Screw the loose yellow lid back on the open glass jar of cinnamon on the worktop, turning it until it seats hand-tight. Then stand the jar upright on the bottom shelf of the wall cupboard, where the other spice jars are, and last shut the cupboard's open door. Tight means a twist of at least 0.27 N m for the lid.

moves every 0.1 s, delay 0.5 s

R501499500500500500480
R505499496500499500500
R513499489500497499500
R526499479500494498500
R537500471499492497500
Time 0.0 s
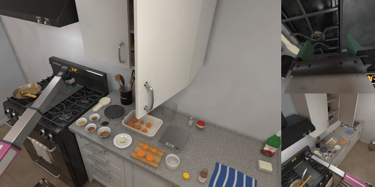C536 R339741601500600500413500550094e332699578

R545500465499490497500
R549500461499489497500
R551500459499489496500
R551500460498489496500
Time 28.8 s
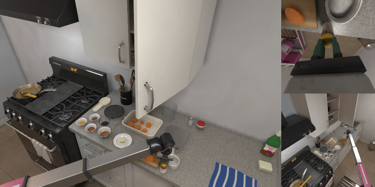C536 R537750418500600500598500480024e513707412

R501522500500511500500
R501522501499511501500
R501521501499511501500
R501521500500510500500
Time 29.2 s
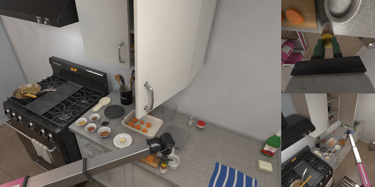C536 R537750418500600501597500476024e513707411

R501522500500506500500
hold
hold
R501501501500500500500
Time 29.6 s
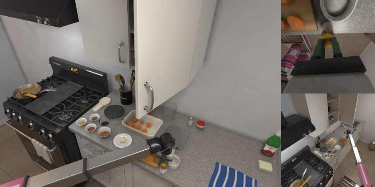C536 R537750418500600500593500462024e513707412

hold
R500502500
hold
hold
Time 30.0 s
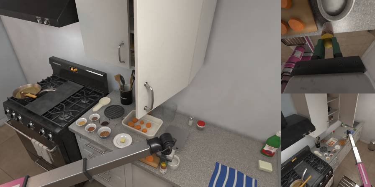C536 R537750418500600500590500457024e513707412

R500500501
R500498501
R499497500
R499496500
R499496501
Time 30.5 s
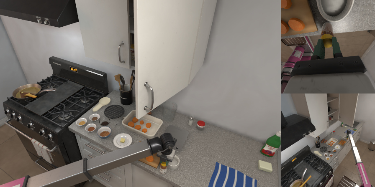C536 R537750418500600501590500457024e513706411

hold
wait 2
R499498501500500500540
R499498501500500500540
R499498501500500500540
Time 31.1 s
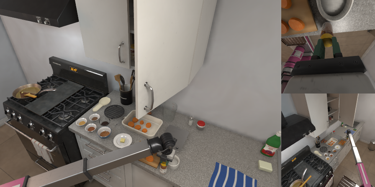C536 R537749418500600501590500457024e513706411

R499498501500500500536
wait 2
R500499501503503497500
R501502502510508493500
R501504503517511489500
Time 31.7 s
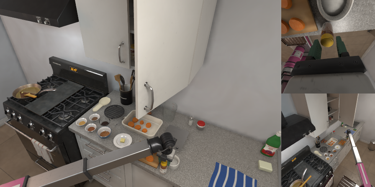C536 R537749418500600501590500457060e513705412

R502506503521513485500
R502508503523513483500
R502512504523512482500
R503513504522510482500
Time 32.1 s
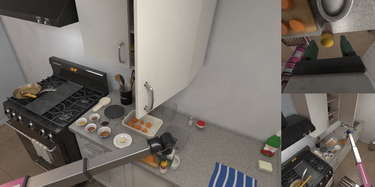C536 R537749418501600502589500455065e513706411

R503512503521508481500
R502511502521507480500
R501509502521506479500
R501508502520505479500
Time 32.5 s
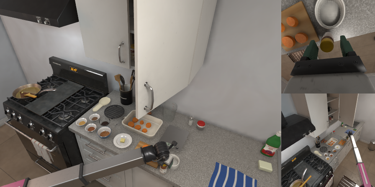C536 R539753419524593529580499439065e503712400

R501506502520503478500
R501504502519502479500
R500502501516501481500
R500501500511500487500
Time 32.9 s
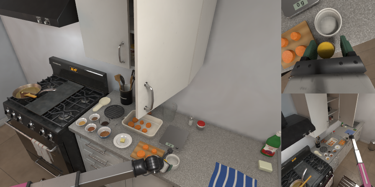C536 R540759420551569551570500429065e490728391

R499500500505500494500
hold
hold
hold
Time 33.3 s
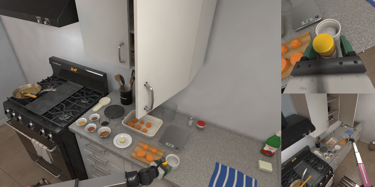C536 R541762421570533563567501425065e481748386

R500498501500500500460
R500499501500500500460
R499499501500500500460
R499499501500500500490
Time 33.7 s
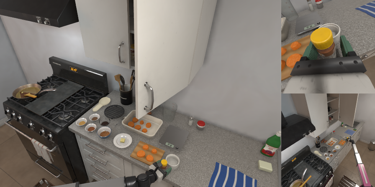C536 R541763420574518565566500425065e480755385

R499494501500500500490
R499485500500500500490
R499474501
R498464502
R495459509500499500500
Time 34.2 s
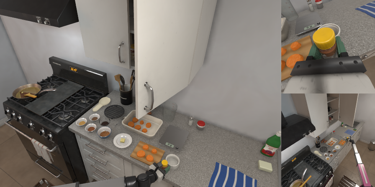C536 R541763420574518565566500425042e480755385

R490459519
R486463529500498500500
R482467538500497500500
R479471544500496500500
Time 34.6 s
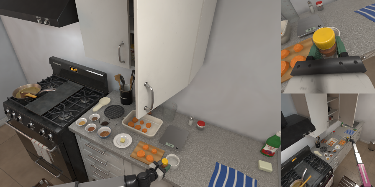C536 R541757420574518565566500425042e480750385

R477473545500496500500
R477473546500496500500
R478471545500496499500
R479468542500496499500
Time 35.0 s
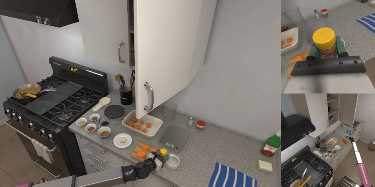C536 R537741428573518566567500426042e477735391

R480464540501496500500
R481460537501496500500
R482458536500497500500
R484455532500497500500
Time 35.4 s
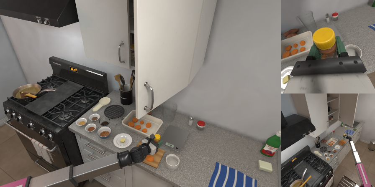C536 R528729447569518570571500430042e470725406

R485453530500497500500
R487452527
R487450526500498499500
R488450524500497499500
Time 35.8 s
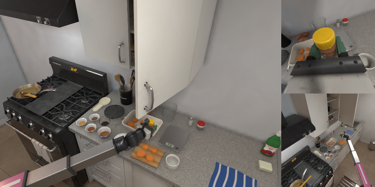C536 R519714464565518574575501434042e465712420

R489448522
R489448522501498500500
R489448521
R490447520500498500500
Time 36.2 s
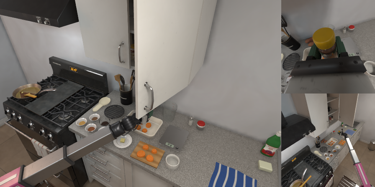C536 R513695477562518576577500437042e461694431

R490448521500498500500
R489448521500498500500
R489448521
R492451521501498500500
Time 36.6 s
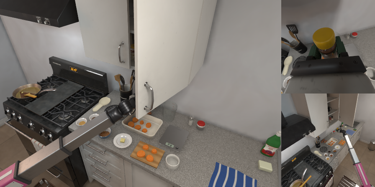C536 R508673487560518578580500439042e458674439

R498456520
R504464518
R506472516
R505483511
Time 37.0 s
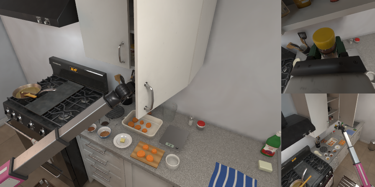C536 R504651495558518580581500441042e456653447

R502493505
hold
hold
hold
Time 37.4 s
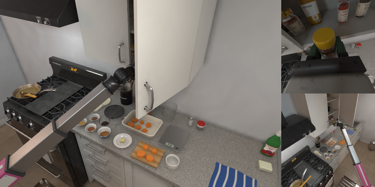C536 R503632504556517581582501443042e456636454

hold
hold
hold
R504501507
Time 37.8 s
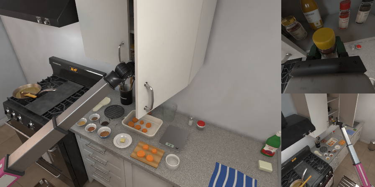C536 R505628507556517581582501443042e458632457

R509501514
R514500521
R516498525
R516497526
R515497526
R514499525
R514499525
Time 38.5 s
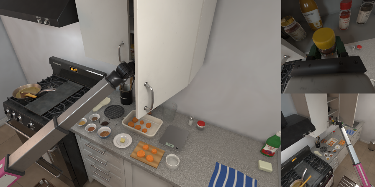C536 R507629509556517581582501443042e460633459

R513499523
R512499522
R509501517
R505503512
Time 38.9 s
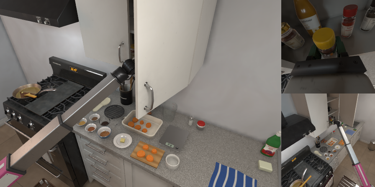C536 R514628520556517581582501443042e467632470

R502503506
hold
hold
hold
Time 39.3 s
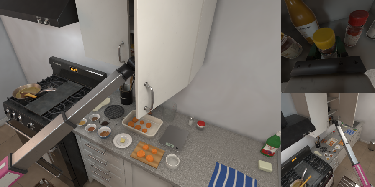C536 R520629530556517581582501443042e473632479

R499499501
R499501501
R499503501
R499499501
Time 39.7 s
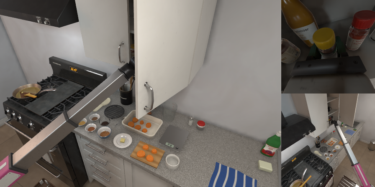C536 R522630533556517581582501443042e475633482

hold
hold
hold
hold
hold
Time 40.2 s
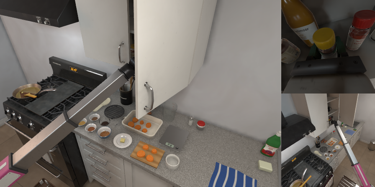C536 R522630533556517581582500443042e475634482

R499499500500500500520
hold
hold
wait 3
R494498492
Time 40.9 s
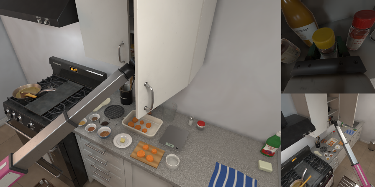C536 R521631533556517581582501443061e475633482

R487497482
R479496472
R474496465
R472495461
R472495461
R472495461500499500500
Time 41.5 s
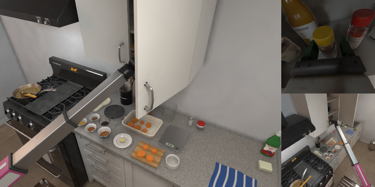C536 R520630531556517581582501443062e474633481

R473493458500498500500
R476490456500497500500
R478488456500496501500
R481486453501495500500
